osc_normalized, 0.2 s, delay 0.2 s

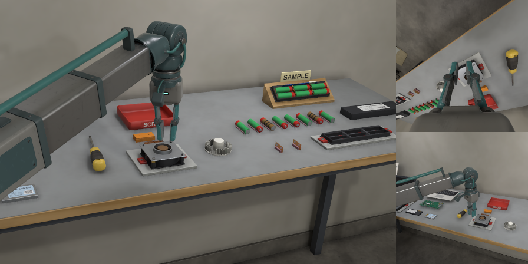R 653 412 932, 5 -3 -100, -87 50 -5, 16. Camera 193 -714 1501, 39 82 -42, 91 -40 7

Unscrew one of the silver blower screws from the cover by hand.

[-0.003, 0.048, -0.024, 0.030, 0.005, -0.601, 0.66]
